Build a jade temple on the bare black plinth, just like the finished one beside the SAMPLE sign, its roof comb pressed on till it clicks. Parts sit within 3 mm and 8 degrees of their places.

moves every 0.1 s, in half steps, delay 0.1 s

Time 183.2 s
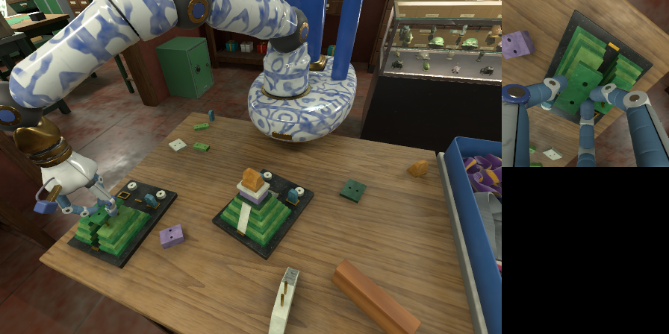C543 R408601330505600499406505534023t500468647i508509643m490509643e469515376

R500508500
R500510500
R500512500
R500510500
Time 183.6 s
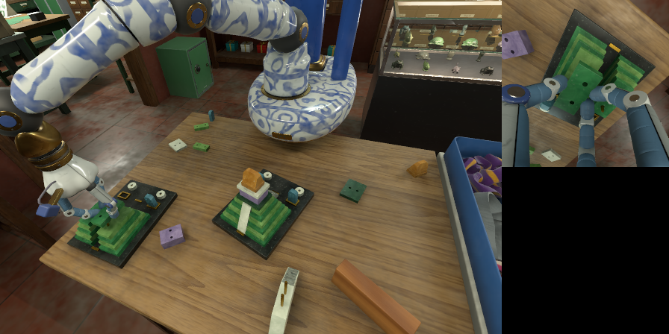C543 R408603330505600499406506534023t500468647i508509643m490509643e468517376

R500510500i498486495m502493498
R500510500
R500510500
R500510500
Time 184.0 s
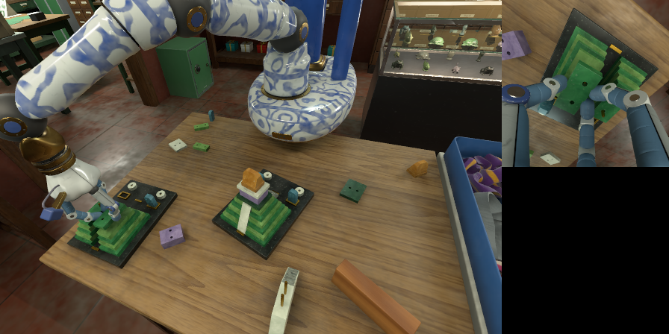C543 R408605330505600499406506534023t500467647i509509643m490509643e468518375

R499510502
R499510502
R500510500
R500510500
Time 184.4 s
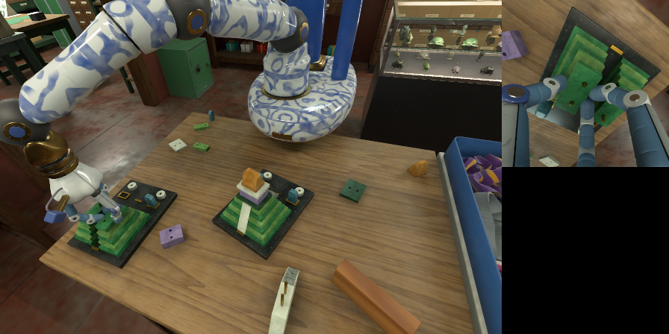C543 R408608330505600499406506534023t500467647i509509643m490509643e468519375

R500510500
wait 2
R500500500
hold
Rm500493498
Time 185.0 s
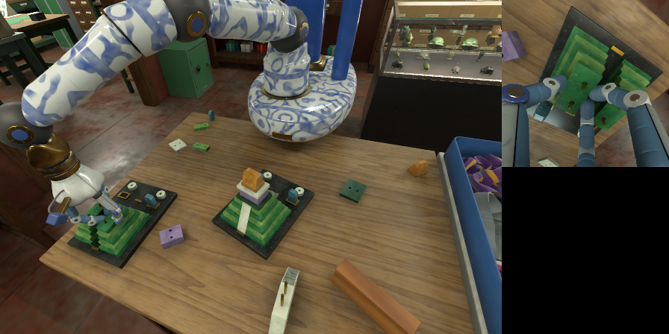C543 R408609330506600499406506534023t500467647i509509643m490509643e468520375

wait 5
Rt500512496i498492497m501496499
Rt500503499i500497499m500499500
Rt500499500i501500500m499500500
Rt500499500i501501500m498500500
Rt500499500i502501500m498501500
Rt500498500i503501500m497501500
Rt500494500i510504502m490505502
Rt500493500i518507503m484507503
Rt500497500i516506503m485506503
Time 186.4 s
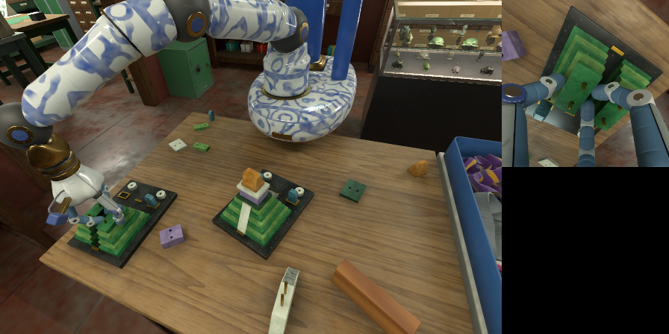C543 R408609330505600499406506534033t500463647i513511644m486511643e468520375

Rt500501500i511504502m490504502
R500494500t500504500i506502501m494502501
R502480505500498500500t500504500m495502501
R506464514500492500500t500503500i501500500m498501501
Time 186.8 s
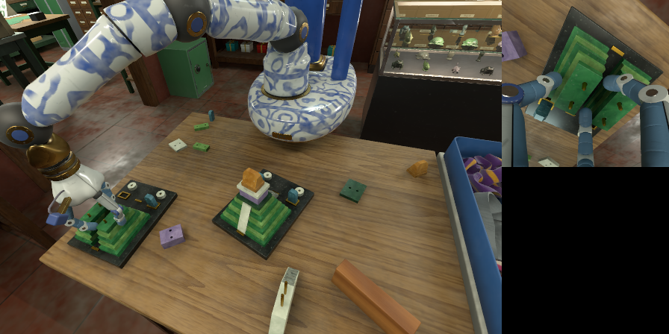C543 R408608330505600499406506534055t500461647i529517647m472517646e468520375

R520456541497478501500t500502499i498498499m503498499
R533458569497464501500t500506498i492495497m509495497
R545472595499450502500t500502500i501500500m501500500
R551488609499442502500i503502501m497502501
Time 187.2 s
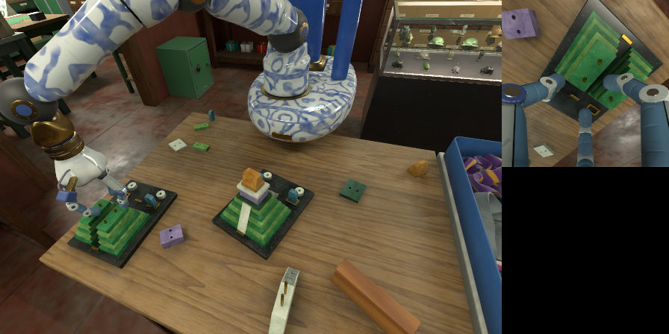C543 R411601338505600498402505520049t500465646i527516646m473516646e472506379

R554502613499440502500
R554510613499440502500
R553516615502440501500m499500500
R553520615502438501500
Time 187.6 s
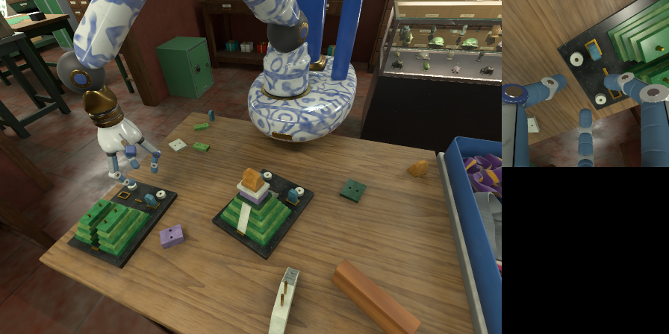C543 R422600361503600498403502477053t500466647i530517647m470517646e478488392

R553524615500438500500
R554528613500440500500
R551530609501442503500
R551532607501444503500
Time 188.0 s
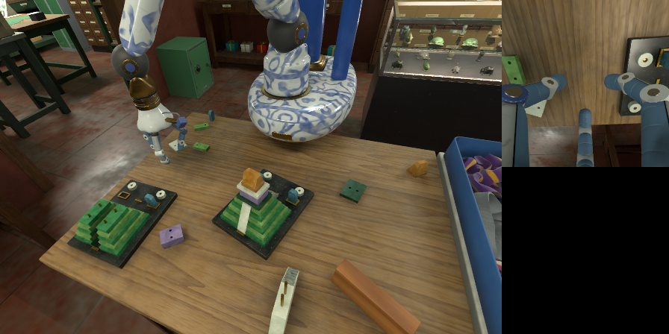C543 R433605385501600499422500438053t500465647i530517647m470517646e479479405

R547532600500448500500
R540532586501454498500
R528526560502466501500
R519520538502478501500
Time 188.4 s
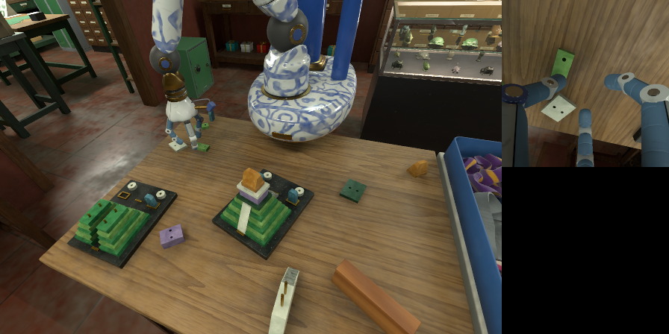C543 R443612406500600499451499413053t500465647i530517647m470517646e476476417

R510510520
hold
hold
R498502499
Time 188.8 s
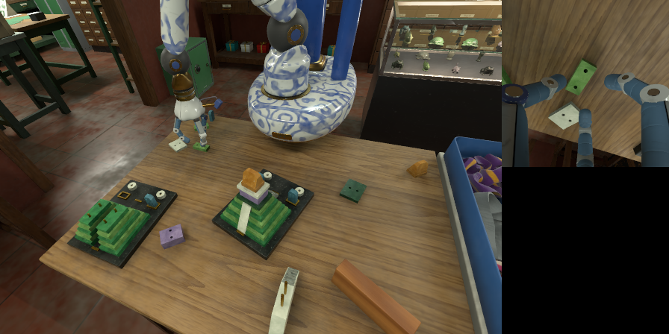C543 R446615411500600500460500408053t500465647i530517647m470517646e475477420

R497516501
R496530503
R497536501
R500536500
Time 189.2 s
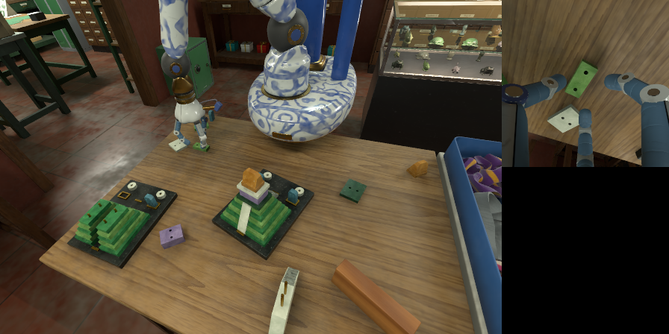C543 R445618411500600500459500409053t500465647i530517647m470517646e472479419

R502528501
R500518500t500503500i498499500m502499500
R500508500t500505500i496497500m504498500
Rt500505500m504498500
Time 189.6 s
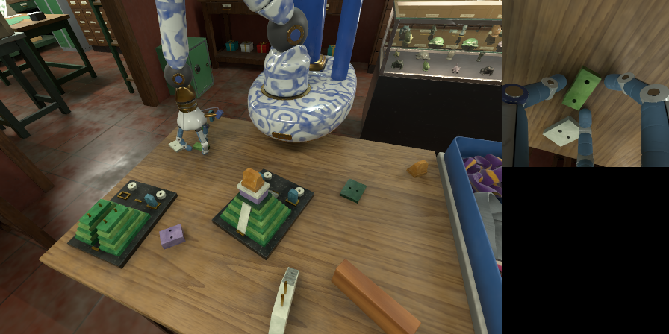C543 R445624412500600500459500409052t500466647i530517647m470517646e466483418

Rt500505500i496498500m504498500
Rt500505500i496498500m504498500
R500502500501500498500t500505500i496498500m504498500
Rt500505500i496498500m504498500
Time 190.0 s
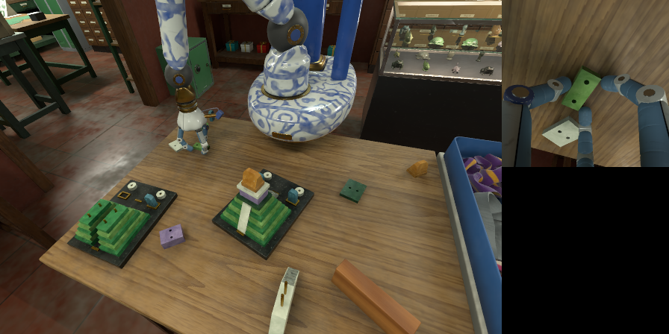C543 R445624411500600500459500409042t500473647i526515647m474515646e466484418

Rt500503500i496498500m504498500
Rt500500499i500499500
Ri501500500m504497500
Rm504497500
hold
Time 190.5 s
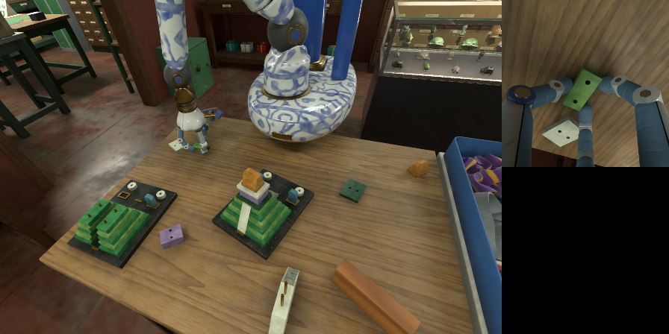C543 R445624411500600500459500409037t500474646i523513647m478513647e466484417

Rt500500501m504497500
Rt500503499i495497498m504497498
Rt500509497i489494496m510494496
Rt500513495i484491493m515491493
